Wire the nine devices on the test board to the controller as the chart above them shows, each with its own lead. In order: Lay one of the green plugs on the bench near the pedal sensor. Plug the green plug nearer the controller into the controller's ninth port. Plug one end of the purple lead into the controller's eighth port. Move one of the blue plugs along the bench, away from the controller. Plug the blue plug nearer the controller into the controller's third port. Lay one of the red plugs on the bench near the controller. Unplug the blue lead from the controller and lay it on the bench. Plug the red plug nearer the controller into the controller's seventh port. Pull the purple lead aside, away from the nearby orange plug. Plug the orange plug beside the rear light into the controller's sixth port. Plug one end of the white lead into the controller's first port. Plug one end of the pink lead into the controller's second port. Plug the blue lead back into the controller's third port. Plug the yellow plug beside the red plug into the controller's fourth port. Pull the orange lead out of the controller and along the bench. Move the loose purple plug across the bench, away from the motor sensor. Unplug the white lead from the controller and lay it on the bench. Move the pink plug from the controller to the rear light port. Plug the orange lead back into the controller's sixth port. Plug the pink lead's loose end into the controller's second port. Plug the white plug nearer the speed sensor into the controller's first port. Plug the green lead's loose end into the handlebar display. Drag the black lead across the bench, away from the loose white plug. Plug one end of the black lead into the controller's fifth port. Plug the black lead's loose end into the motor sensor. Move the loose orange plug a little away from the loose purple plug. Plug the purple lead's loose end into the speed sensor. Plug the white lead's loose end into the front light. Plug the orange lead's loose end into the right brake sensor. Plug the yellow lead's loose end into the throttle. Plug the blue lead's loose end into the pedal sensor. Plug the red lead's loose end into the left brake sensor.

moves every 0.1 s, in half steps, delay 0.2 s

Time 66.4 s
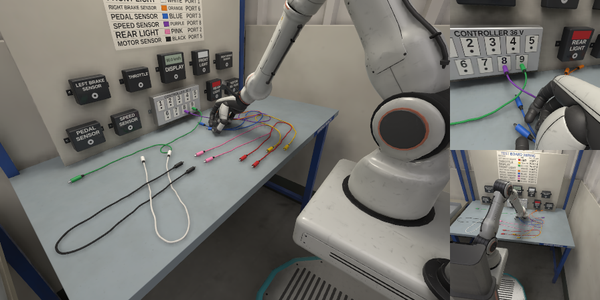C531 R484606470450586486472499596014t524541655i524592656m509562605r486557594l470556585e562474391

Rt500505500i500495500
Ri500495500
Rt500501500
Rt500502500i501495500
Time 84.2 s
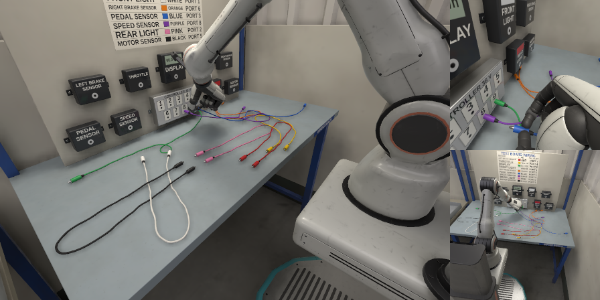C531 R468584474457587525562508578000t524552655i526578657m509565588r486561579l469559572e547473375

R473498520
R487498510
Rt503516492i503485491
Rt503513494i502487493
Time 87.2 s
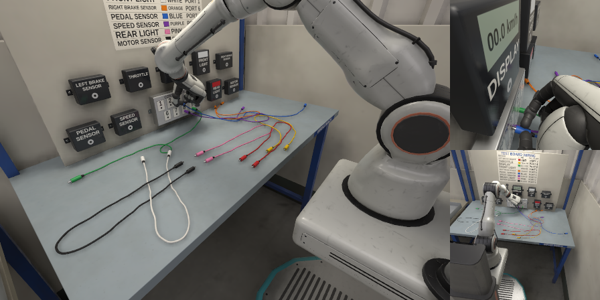C531 R453583484461587531572508569000t522552654i527578658m509565589r485562579l469560572e534487382

R505496496t504512494i500488492l501500500
R506494499t504515493i503487492m500500501r500500501l501499501
R502492501t503511495i502490494r500501500
R500494503t503510496i502491495r500501500
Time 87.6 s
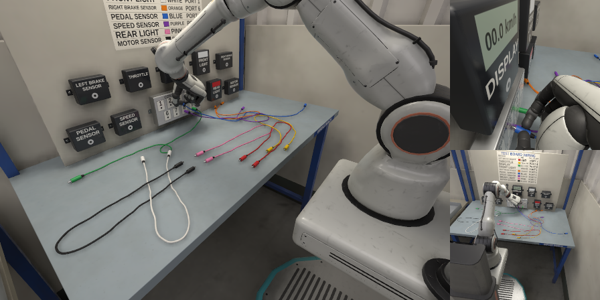C531 R453583484461587531572508569000t525551655i526578657m509565588r485562578l468560571e535486382

R498498503r499500500
R498500503r500499500
Rt503512495i502489494
R498496503t503514493i502487492
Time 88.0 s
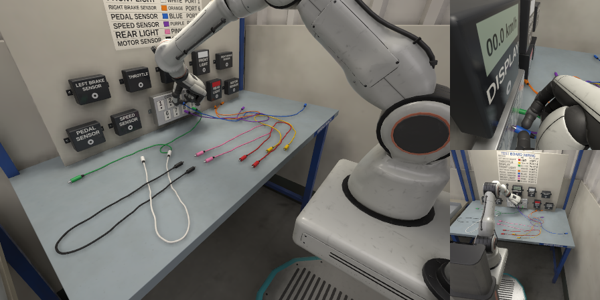C531 R453582484461587530572508569000t525552655i526578657m509565588r485562579l468560572e534486382

Rt503516492i502485491
Rt504518491i504484490
Rt504519490i504482489
Rt504520489i504481488
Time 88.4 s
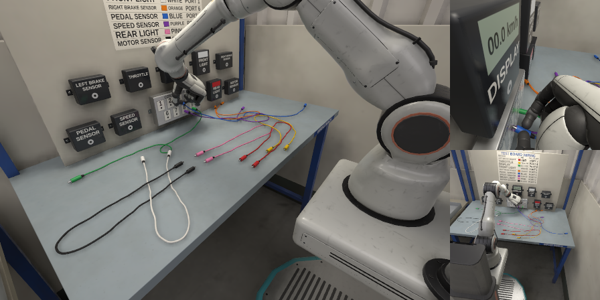C531 R453582484461587531572508569000t525552655i526578657m509565588r486561579l468560572e534487382

hold
hold
R499494502
R501494498
R501496496
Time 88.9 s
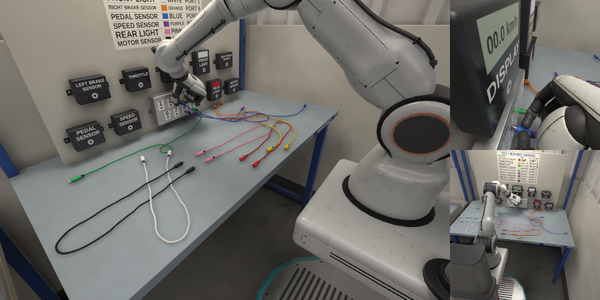C531 R453582484461587531572508569000t525552655i527578657m509565588r486561579l468560572e534487382

R498498493
R495500496t503516492i502485491r500501499
R494500501t502512494i501489493m500500499l500501499
R495498504t502511495i502490495
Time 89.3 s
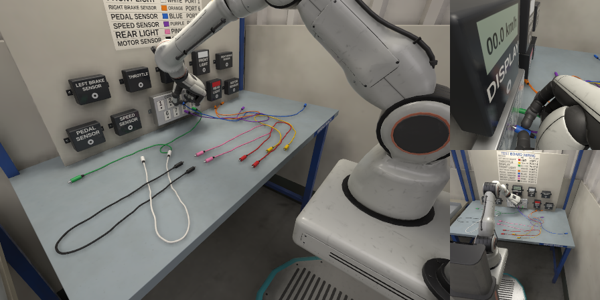C531 R453582484460587531572508569000t525552655i527578657m509565588r486561579l468560572e534486382

R495496504t503513494i503488493l501500500
Rt503515493i503486492m500500501l501499501
R496496502t503516491i503484490r499500500
Rt504518491i503482489
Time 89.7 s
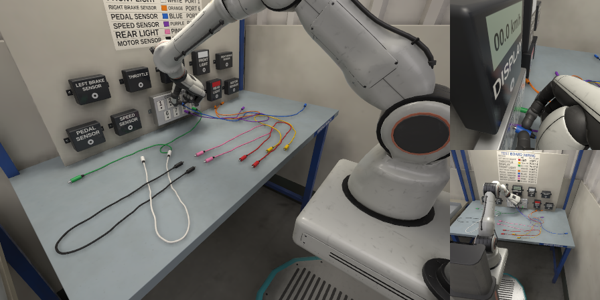C531 R452583484461587530572508569000t525552655i526578657m509565588r486562578l468560571e534487382

Rt504520489i503481487
Ri504481488
Rt504519490
R494492501t503515492i502485491
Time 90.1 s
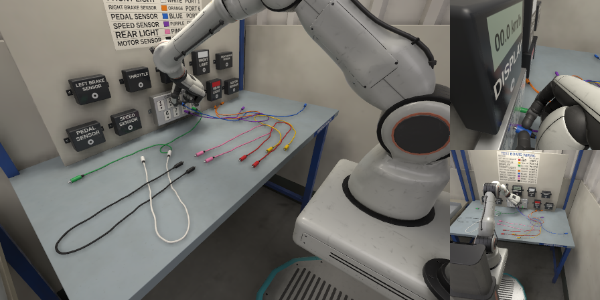C531 R452583484461587531572508569000t525552655i526578657m509565589r485562579l468559572e534487382

Rt503512494i502487493
R496492502t503510495i501489494
R496490502t503509495i501490494
Rt503508496i501491495
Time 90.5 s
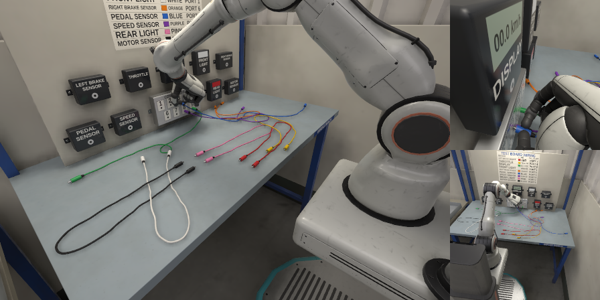C531 R452583484461587530572508569000t525552655i527578657m509565589r485562579l468559572e534487382

R496492502i501492495
Rt503507496
Rt502507497
Rt502506497i501492496
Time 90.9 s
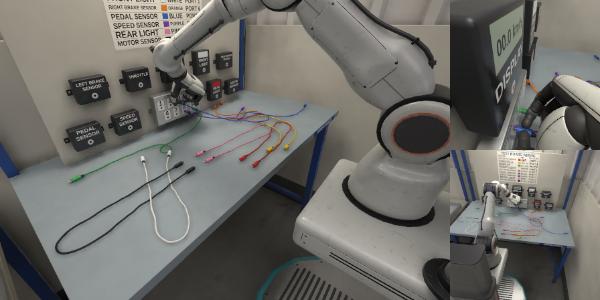C531 R452582485461587531572508569000t525552655i526579657m509565589r485562579l468559572e534487382

hold
Rt502507497i502492496m500499501r500499501l501500501
R497496500t503513494i503486492m500499502r500499502l501499502
Rt503519490i504480488
Rl501500500
R496496502t504520489i504479487m500500499r500500499
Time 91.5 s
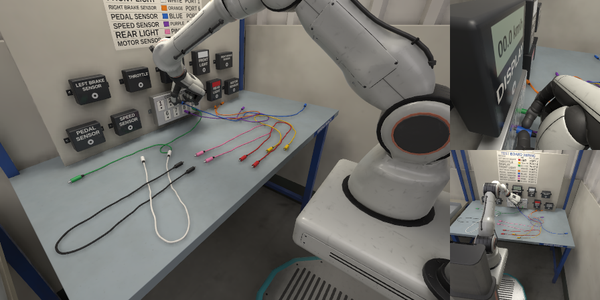C531 R452582485461587531572508569000t525552655i526579657m509564590r485561580l469559573e534487382

R493496502t504520490
R492496504r500501499
R491496506500502500500
R488496506
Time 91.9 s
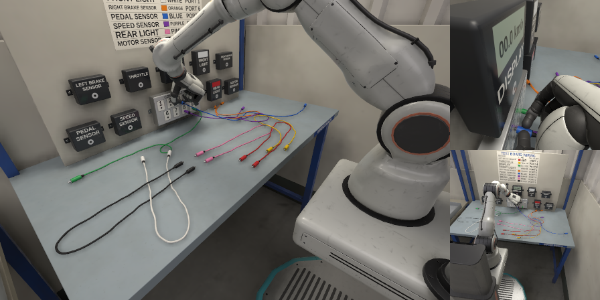C531 R451582485461587531572508569000t525552655i526579657m509564590r485561580l469559573e533488383

R488496506
R487494508
R484494508502502501500
R484494508t504519489r500500499
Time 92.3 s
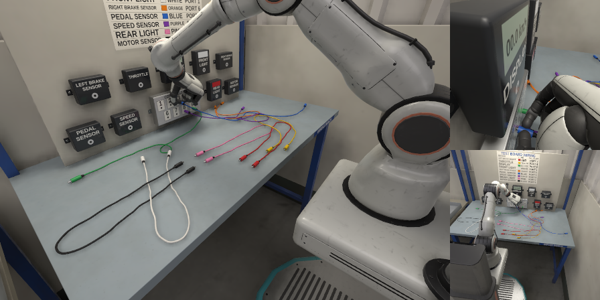C531 R451582485462587531573508568000t523553655i526579657m509564589r486561580l469559573e532489383

hold
R490494503499500502500
R496494499
R500494497502498501500
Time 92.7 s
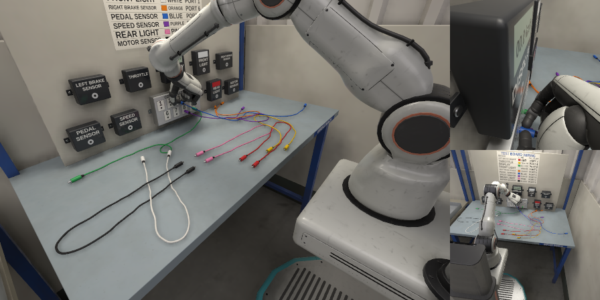C531 R450582486462587532574508567000t522553654i526579658m509564589r486561580l469559572e531491384

R501494496
hold
hold
Rt504517491i504481489
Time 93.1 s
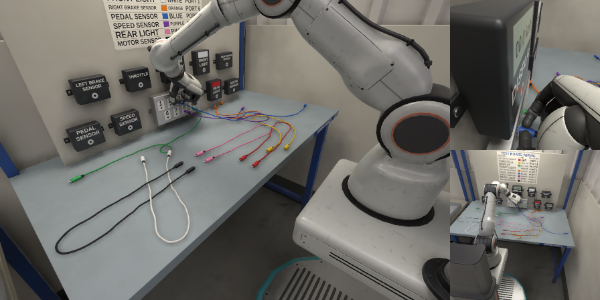C531 R450582486461587531573508568000t523553654i526579658m509564589r486561580l469559572e532490384

R501494496499498502500t503514493i503484491
Rt503512494i503485492
Rt503511495i503487493
Rt503509495i503488493
hold
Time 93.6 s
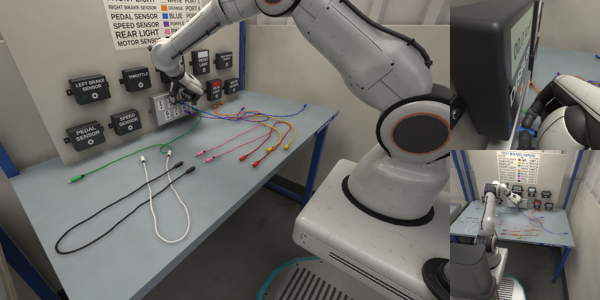C531 R450582486461587531573509568000t523553655i526579658m509564589r486561580l469559572e532489384

Rt501508496i501489494
hold
Rt501507496i501490494
Rt502507496
R501496496
hold
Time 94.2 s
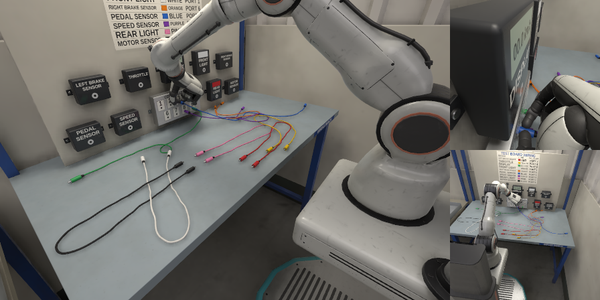C531 R450582486461587531573509568000t523553655i526579658m509564589r486561580l469559572e532489383

R502496494i502490495
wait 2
R500496497
R498496496500502500500
R497496498500504500500
R496496499500504500500
R496496499
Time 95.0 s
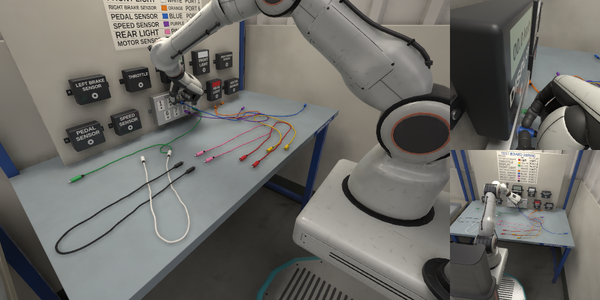C531 R450582486461587531573509567000t523553655i526579658m509564589r486561580l469559572e532490383

R494496501
hold
R496496499
R497496498
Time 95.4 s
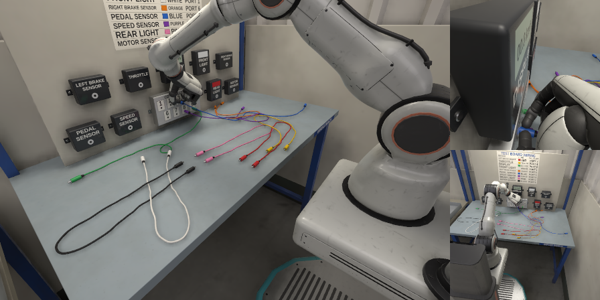C531 R450582486462587531574509566000t523553654i526579658m509564589r486561580l469559572e531491384

R498496496
hold
R500496497
hold
hold
R501498498
hold
hold
hold
R501498498
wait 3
Rt501505498i501493496
Rt500501499i500498499
Rt500499500i500501500
Rt500498500i500502500
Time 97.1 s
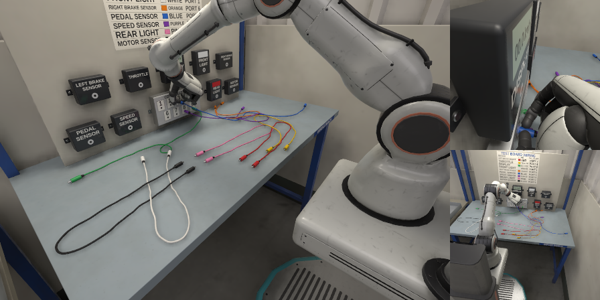C531 R450582486462587531574509567000t523553655i526579658m509564589r486561580l469559572e532490384

Rt500497500i500502500
Rt500497500i500502500
R503498500t500494500i499507499m500499503r501499502l500499502
Rt501496500i499508499m500499508r501496505l500498505
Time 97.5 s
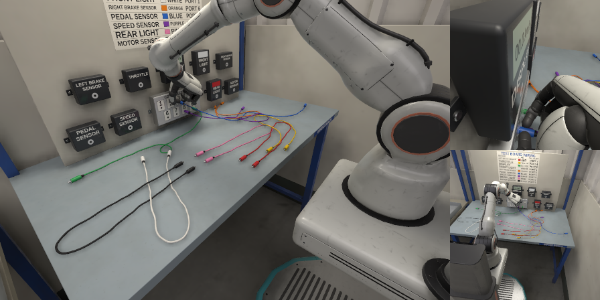C531 R450582486462587531574509567001t523550655i526582658m509564589r486561580l469559572e532490384

Ri499505499m500498510r501495506l500499504
Ri500500499m499499510r499498508l501498507
R504498498m499500507r499500506
R513496490t501500500m500500503r499500503l500501504
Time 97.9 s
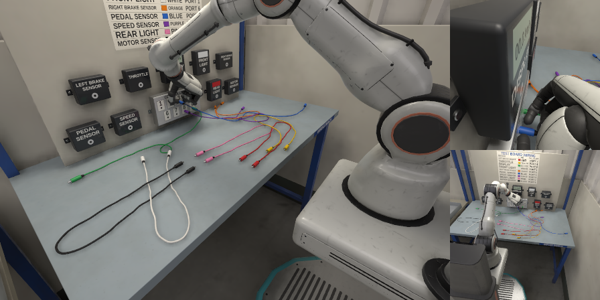C531 R450582486462587531574509567008t524546654i525589657m509562597r487557585l469557577e532490384

R522496477t501497500i500503500m500501503r500500503l501500503
R533496469t500493500i499506500r500500503l501500502
R538494466t500497500i500503500
R535482469t499493500i499506500r500500502l500499501
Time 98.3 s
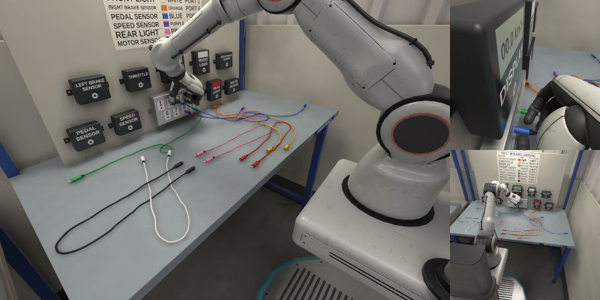C531 R452581484461587531574509567009t525545654i525589656m509561604r486557591l469557583e533487382

R529468474
R528460476
R527464477
R517480487
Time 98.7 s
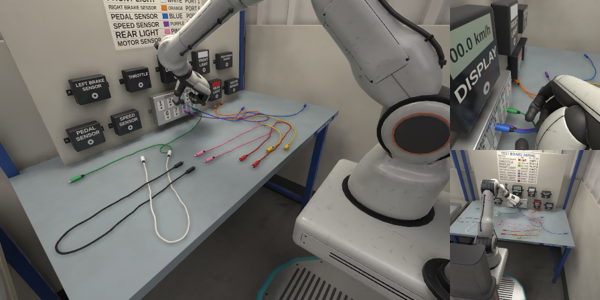C531 R460577477461586532574509567022t524536654i524597657m509562605r486557594l469555585e541477376

hold
hold
hold
R512482491t501505500i500496500
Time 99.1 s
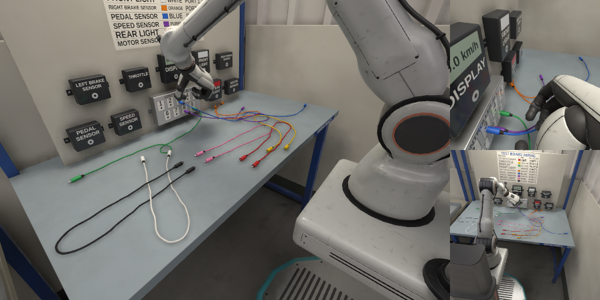C531 R462573474461587531574509567023t523536654i524598657m509562605r486557594l469555585e543475374

R521468481503494500500i500498500
R528474476504478498500t501506499i501497499m500500498r500501498l501501498
R533496472505460494500t500499500i500499500m500499500r500501500l501500500
R536512472506448489500t499500500i500497499m500500499r500500499l501500500
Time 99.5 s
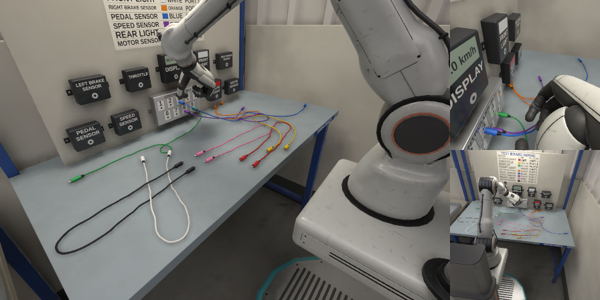C531 R464570473461587532573508568018t524539654i524595657m509562605r486557594l469555585e546472372

R537518470506446489500t500502499i501495498m500500496r500500496l500500497
R539522467504444491500t500501500i500498500m500500501r500500501l500500501
R543524462503442490500i500499500m500500502r500500501l500500501
R549524461503442490500t500503500i500497500m500500499r500501499l500500499
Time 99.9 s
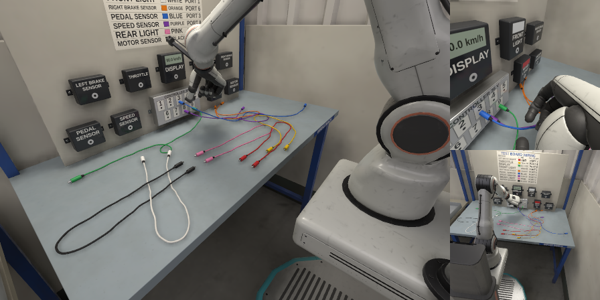C531 R471572466458588521545500589015t524541654i525592655m509562603r486557592l470556583e558465367

R550520460503444492500t500500501i500500501m500500501r500500501l500500501
R549518457502446494500m500500502
R551518455499446494500
R556518452499446494500t500499500
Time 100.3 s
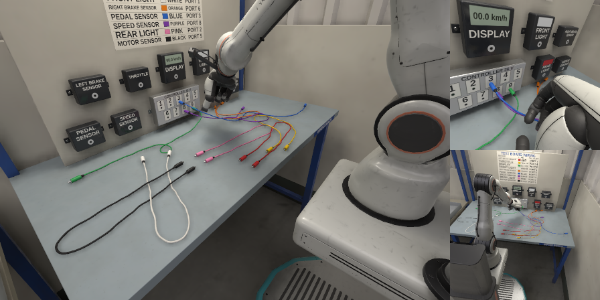C531 R481577457460591506503495600012t524543654i525590656m509561603r486557592l470556583e569460363

R560516450500444497500
R564514443498442499500
R570512440498442499500
R572508439496442499500
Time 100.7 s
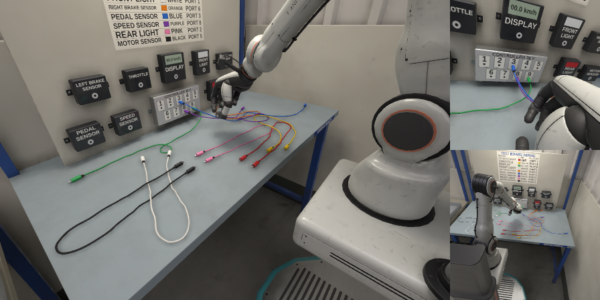C531 R492581446465593491462494592014t524541655i525592657m509561605r486557594l470555585e577457359

R574506438493440502500
R576506434489442504500
R577504433486444505500
R572508439482452504500
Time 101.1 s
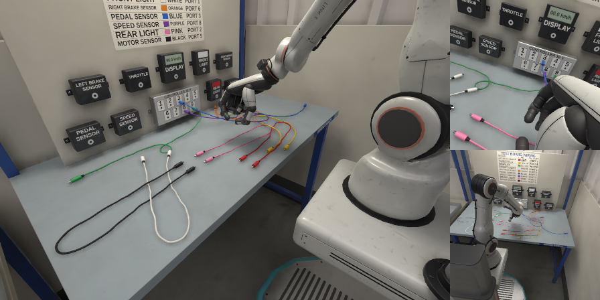C531 R508583432472593477426494567014t524541655i525592657m509561605r486557594l470555585e583457358

R564518448478464503500
R543528465477476501500
R521534485481490499500
R505526496487498498500
